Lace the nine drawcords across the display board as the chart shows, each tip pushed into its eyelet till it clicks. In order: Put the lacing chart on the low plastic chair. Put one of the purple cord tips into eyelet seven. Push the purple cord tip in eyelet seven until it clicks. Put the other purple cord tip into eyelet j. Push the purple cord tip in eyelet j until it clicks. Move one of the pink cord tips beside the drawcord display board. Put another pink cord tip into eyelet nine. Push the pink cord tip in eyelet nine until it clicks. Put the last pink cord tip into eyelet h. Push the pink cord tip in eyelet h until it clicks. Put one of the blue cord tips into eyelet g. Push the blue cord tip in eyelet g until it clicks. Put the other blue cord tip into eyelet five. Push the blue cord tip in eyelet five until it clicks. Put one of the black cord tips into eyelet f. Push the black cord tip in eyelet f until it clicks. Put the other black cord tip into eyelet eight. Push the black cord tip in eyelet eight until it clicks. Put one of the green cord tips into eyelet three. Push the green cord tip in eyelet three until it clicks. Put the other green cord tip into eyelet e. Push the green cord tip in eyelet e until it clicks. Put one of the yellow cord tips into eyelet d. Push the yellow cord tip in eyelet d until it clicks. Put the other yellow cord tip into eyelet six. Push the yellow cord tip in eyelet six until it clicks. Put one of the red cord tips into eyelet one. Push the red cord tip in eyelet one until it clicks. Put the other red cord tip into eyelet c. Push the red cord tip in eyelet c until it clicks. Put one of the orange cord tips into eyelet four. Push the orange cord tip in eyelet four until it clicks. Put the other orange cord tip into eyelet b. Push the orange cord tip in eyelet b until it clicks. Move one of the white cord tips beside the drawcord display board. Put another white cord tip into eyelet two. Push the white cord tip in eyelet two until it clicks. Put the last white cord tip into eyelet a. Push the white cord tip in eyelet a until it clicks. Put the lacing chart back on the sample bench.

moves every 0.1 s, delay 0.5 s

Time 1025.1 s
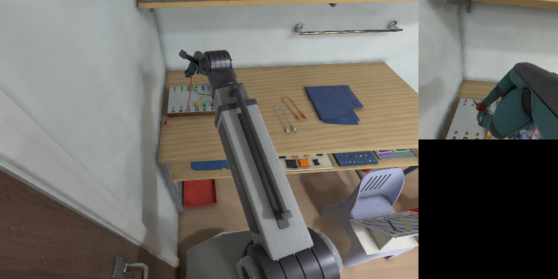C553 R485616418449583521518486597000t515537622i516559622m507533576r492529569l483531562e515587357 E495553

R541532506495496487500
R537534506495495486500
R530537505495495485500
R509541501495495485500
R486543498496494485500
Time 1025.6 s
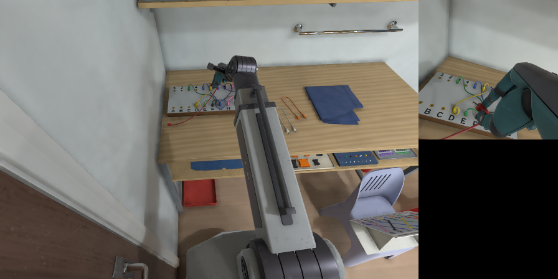C553 R512635420468594510507492599000t515537622i516559622m507533574r492529566l483531559e531595363 E495553

R471542495497494485500
R465540493497495487500
R463539492498495489500
R464539492498495490500
R468538493498495491500
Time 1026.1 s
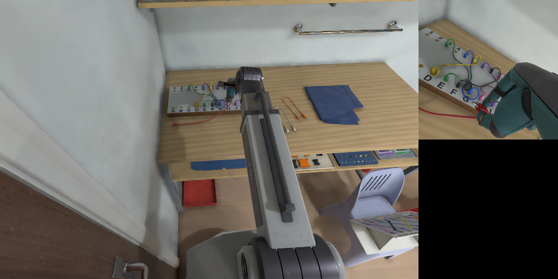C553 R519654421491600500496500600000t515537622i516559622m507533573r492529566l483531559e531607368 E495553

R474537495499496492500
R482533497499498495500
R490527498499499498500
R496519499
R500512500t502508497i501493498m500500499r499500498
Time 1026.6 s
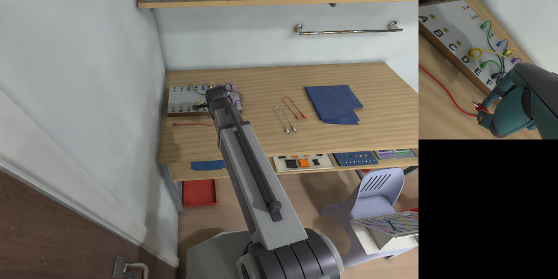C553 R501677416513599496487506599000t515537622i516559622m507533573r492529566l483531559e509623367 E495553

hold
R501501501
hold
hold
hold
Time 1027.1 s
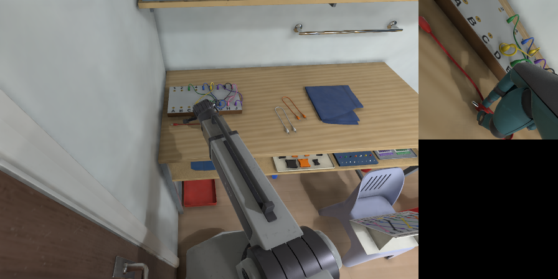C553 R495690415518598495485507599000t515537622i516559622m507533573r492529566l483531559e503634367 E495553

hold
R501500500
hold
hold
hold
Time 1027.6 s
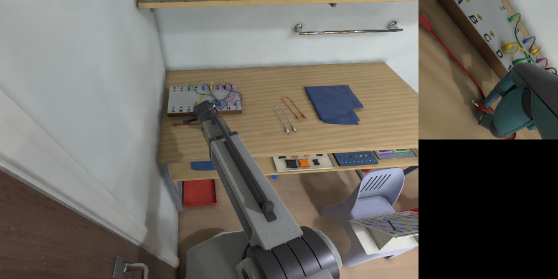C553 R496690415518598495485507599000t515537622i516559622m507533573r492529566l483531559e503634367 E495553

hold
Rt501505498i501496499r500500499
Rt500501500i500499500r500500499l501500500
Rt500499500i500501500r499500500l499500500
Rr499500500l499500500
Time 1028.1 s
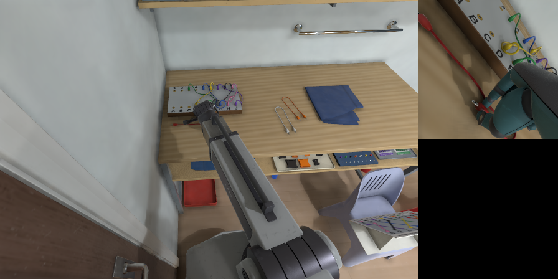C553 R496690415518598495485507599000t515537622i516559622m507533573r492529566l483531559e503634367 E495553

Rt500499500i500501500r499500500l500500501
Rt500499500r501500500l501500500
Rt500497500i499503501l501500500
hold
Rt500497500m500500503r500500502l501500502
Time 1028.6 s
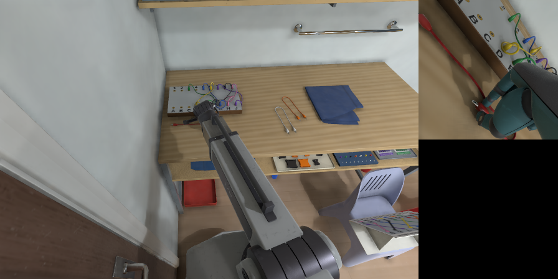C553 R496690415518598495485507599000t515536622i516560622m507533573r491529566l481530559e503634367 E495553

Rt500497500m500501503r499501507l500501506
Rt500498500m500500507
Rm499503510r499501507
Rm499503510r500500504l501500505
Rr500501504l500501506
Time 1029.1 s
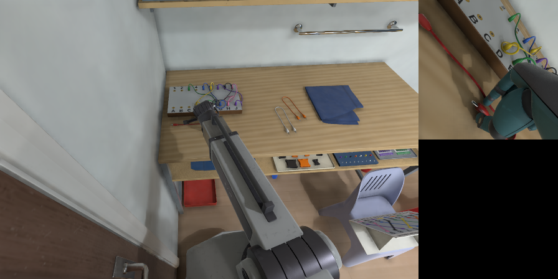C553 R496690415518598495485507599001t515533622i516564622m507533573r492529567l482530559e503634367 E495553

Rr500501503
Rm500500502
Rm500500501
hold
hold
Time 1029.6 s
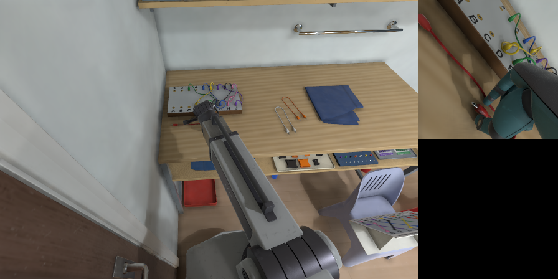C553 R496690415518598495485507599004t515531622i515564622m506536585r492530576l482531567e503634367 E495553

hold
R501494500
R501488500
R503484501500500503500
R505482502499500507500
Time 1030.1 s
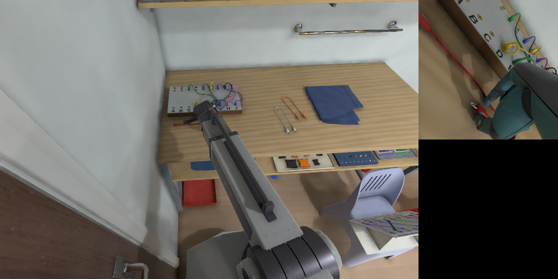C553 R496690415518598495485507599004t515531622i515564622m506536587r491531578l482532570e503634367 E495553

R507485502499501512500
R510490502498501515500
R511495502498501517500
R511497502498501518500
R512499502498501518500
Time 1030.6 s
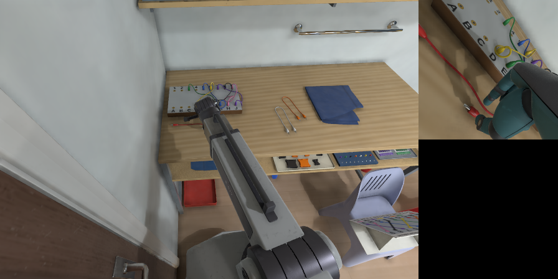C553 R496683415513599495485507599004t515531622i515564622m506536587r491531578l482532570e506629367 E495553

R512501503498501518500
R511502503498501518500
R511503502498501518500
R511503502498501518500
R511504502497501518500
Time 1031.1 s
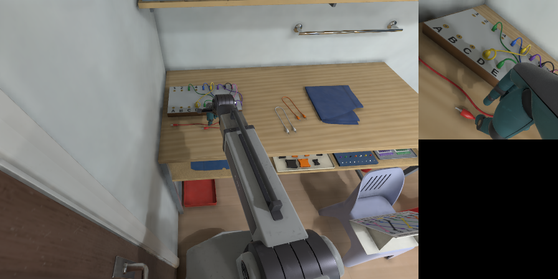C553 R500680415482598491485506599004t515531622i515564622m506536587r491531578l482532570e522628368 E495553

R511504502498501517500
R510504502498501516500
R508503502498501514500
R507503502499500511500
R505502501499500508500
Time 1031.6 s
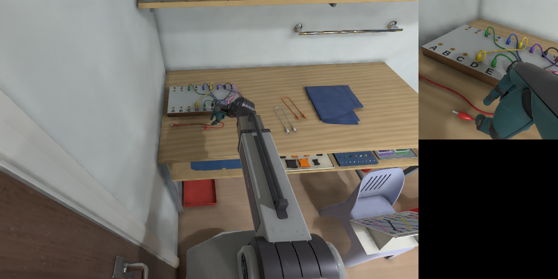C553 R505681416450586488485505599004t515531622i515564622m506536587r491531578l482532570e538635371 E495553

R503501501499500505500
R502501501
R501501501500500501500
hold
hold
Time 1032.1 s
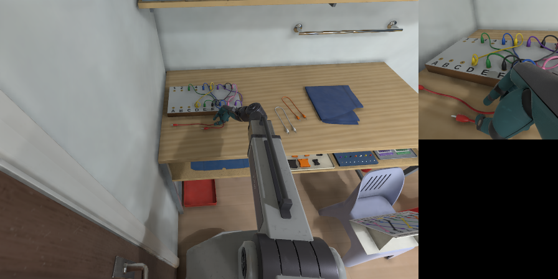C553 R508682417431571487485503599004t515531622i515564622m506536587r491531578l482532570e548642372 E495553

hold
hold
R500500500
hold
hold
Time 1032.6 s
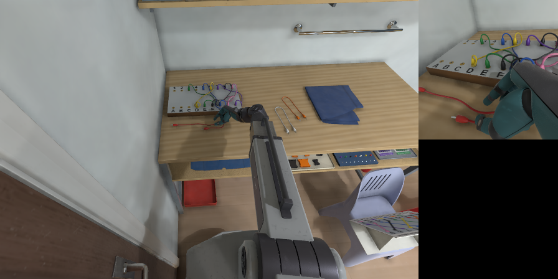C553 R508683417429569487485503599004t515531622i515564622m506536587r491531578l482532570e549643372 E495553

hold
hold
hold
hold
hold
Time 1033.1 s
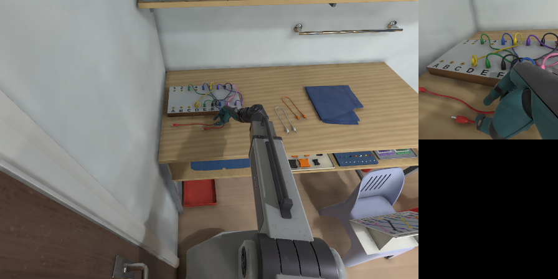C553 R508683417429570487485503599004t515531622i515564622m506536587r491531578l482532570e548643372 E495553

hold
hold
hold
hold
hold
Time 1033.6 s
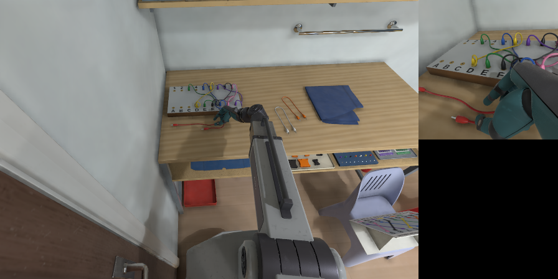C553 R508683417429570487485503599004t515531622i515564622m506536587r491531578l482532570e548643372 E495553

hold
hold
hold
R499501500
R494503498
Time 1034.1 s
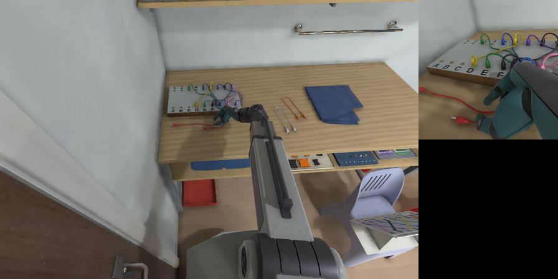C553 R508683417429570487485503599004t515531622i515564622m506536587r491531578l482532570e548643372 E495553

R488505496500499500500
R483509493500498500500
R479512492
R481513493499499500500
R487512495
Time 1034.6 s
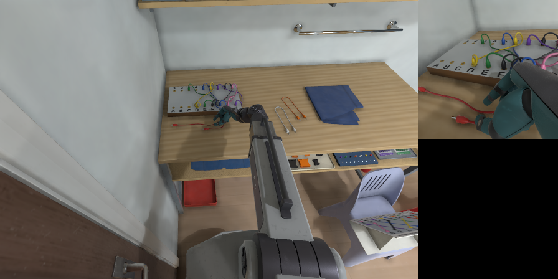C553 R507683416429570487485503599004t515531622i515564622m506536587r491531578l482532570e547644372 E495553

R493509498
R497506500
hold
R500501501
hold
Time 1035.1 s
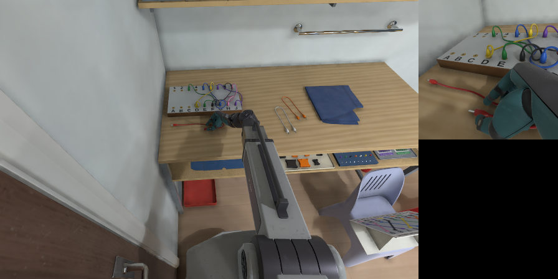C553 R497690412430570485482504598004t515531622i515564622m506536587r491531578l482532570e540649369 E495553

hold
Rt499500499
hold
R500501500
R501501500
R501501501t499500500
hold
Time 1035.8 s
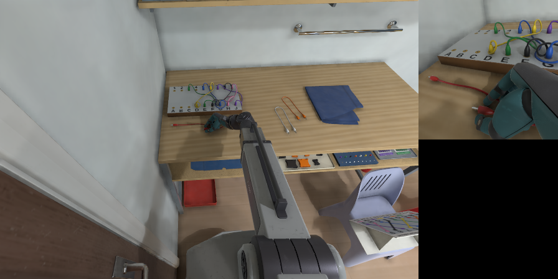C553 R496691412430570484482504598004t515531622i515564622m506536587r491531578l482532570e539650369 E495553

Rt499502501i500497500
Rt500504500i501495499
hold
R500502501t499505500i501496499
Rt499504500i500499500
Rt498501500i499507501
R500501501t498503499i499504501m500500499r500500499l501500500
Rt499506497i500499500m500498496r500499496l501499497
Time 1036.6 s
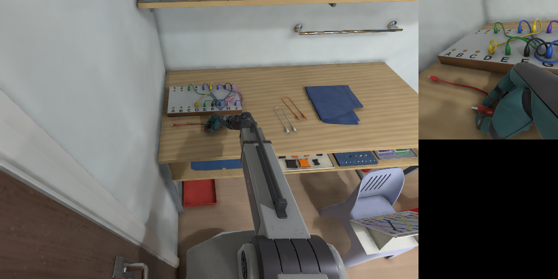C553 R496691412430570484482504598000t516533622i516559622m506536587r491531578l482532570e539650369 E495553

Rt499511497i501493499l502499496
Rm500498496r500499496
Rt500507499m500498496r500499496l502500496
Rm500498496r500499496l501499496
Rm500499496r500499496
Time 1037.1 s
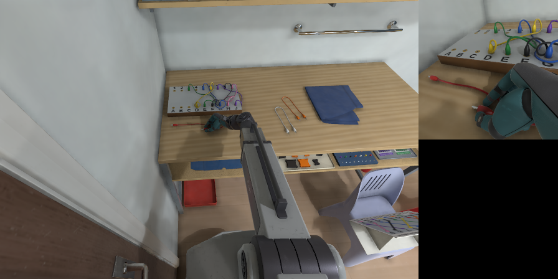C553 R496689411430570485483504599000t517536622i516562622m506536586r491531577l482532569e538648367 E495553

Rm501499496r500499496l501500497
Rm501499496r500499496
Rm500499496r500499496l500501498
R500500500
hold
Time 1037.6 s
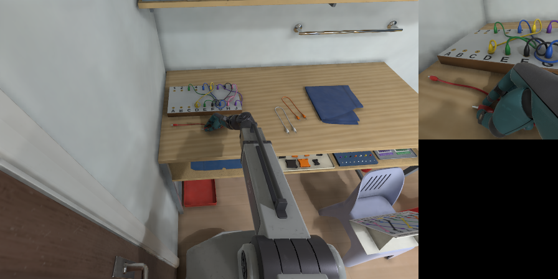C553 R497691412430570484482504598000t517539622i516561622m506533579r492529571l483530562e539650369 E495553

R500499501i500496499m500501498r500500498
R500498501t499504499i500498500m500501500r500501499l501500501
R500497500m500501502r500501500l501500503
R500493500t500504498
R500488501t501504498m500500503r499501501l500500503
R500482499
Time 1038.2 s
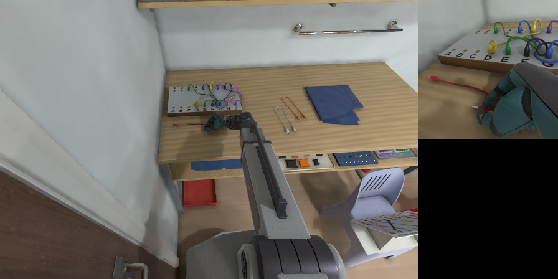C553 R496691412430570484482504598000t516538622i516561622m506532575r492528568l483531559e539650369 E495553

R500474497501501501500
R498465492501502501500
R495457487502504501500
R491454489503507501500
R486454498503509501500
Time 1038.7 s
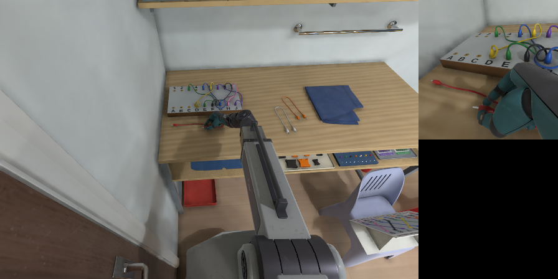C553 R496685412430570484482504598000t516538621i516561622m506533577r492530570l483531562e539645369 E495553

R477460508504512501500t501505499i500495499r500500499
R466471516505515500500t501506498r500500498
R460485517506517500500t501507498i501494499m500500499r500500497l501500500
R458496513506518500500t501509497i501493498m500500497r500500496l501500499
R460505508506517500500l501500498
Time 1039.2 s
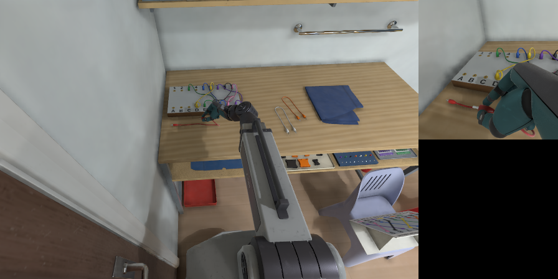C553 R492662408428570495493500600000t516538621i516561622m506533577r491530570l483531562e534627358 E495553

R464513506506516500500m500500497r500500496
R466520512505513499500r500500496
R467525523504510499500
R470529530503508500500
R475532529503506500500
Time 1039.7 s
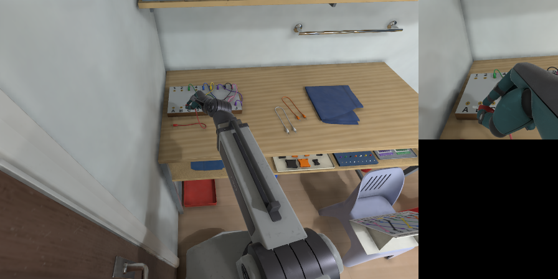C553 R472655416432570523523490597000t516539622i516561622m506533575r492530568l483531560e510624353 E495553

R481532523502504499500
R489529515501503499500
R494524508
R498517503500501500500t502506498i501494499
R501510501t501504499i500496500m500500501r499500500l501500502
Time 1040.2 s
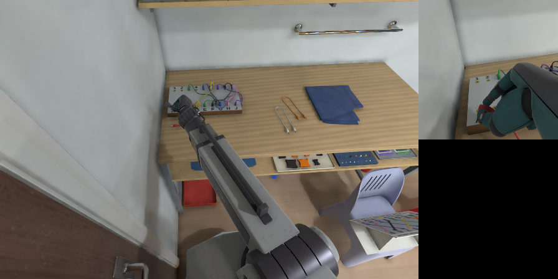C553 R455669428439568541540482590000t516539622i516561622m507533574r492530566l483531559e489637360 E495553

Rm500500502r500500501l501500503
Rm500500503r500500502l501500504
Rm500500503r500500502
hold
hold
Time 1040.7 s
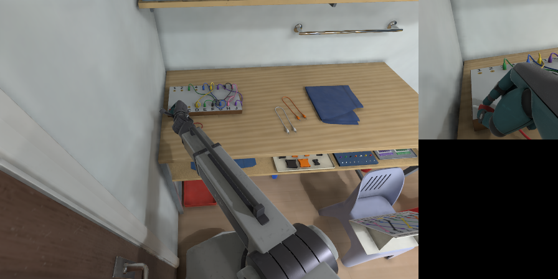C553 R451680432441568543542481589000t517539622i516562622m507533574r492530566l483531559e484647364 E495553

hold
R502500501
hold
hold
hold
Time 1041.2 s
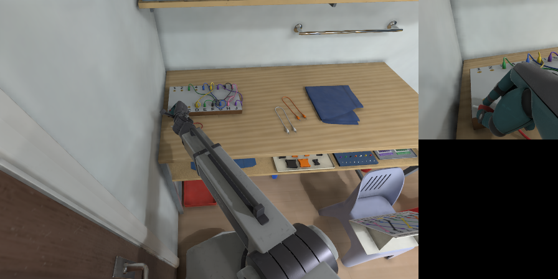C553 R452680432441568543542481589000t516539622i516561622m507533577r492530570l483530562e484647364 E495553

hold
hold
hold
hold
hold
